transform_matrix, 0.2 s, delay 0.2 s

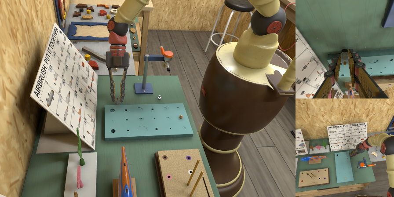R 629 138 41, 0 57 -82, -100 1 1, 18. Base. Camera 635 855 713, -13 -72 -68, -99 9 10
matrix: -0.013 -1.000 -0.004 0.629 -0.821 0.008 0.571 0.138 -0.571 0.010 -0.821 0.041; gripper: 0.018
base: 0.000 0.000 0.000

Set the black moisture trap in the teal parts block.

matrix: 0.086 -0.996 -0.001 0.622 -0.936 -0.081 0.344 0.135 -0.343 -0.029 -0.939 0.074; gripper: 0.011
